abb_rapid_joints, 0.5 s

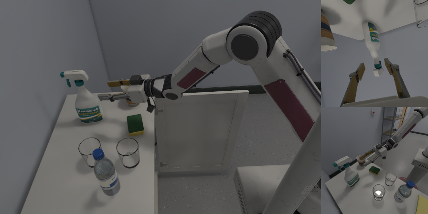R joints -51 41 103 -31 -43 18, 430 654 1013, 30 92 -25, -95 31 -1, 70. Camera -299 426 1611, 72 3 -69, -2 -100 -6
MoveAbsJ [-50.7,40.6,103.1,-31.1,-42.8,17.9], vmax, fine, tool0;
g_MoveTo 69.7;

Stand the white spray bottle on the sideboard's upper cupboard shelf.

MoveAbsJ [-50.9,44.5,98.1,-32.8,-46.6,19.5], vmax, fine, tool0;
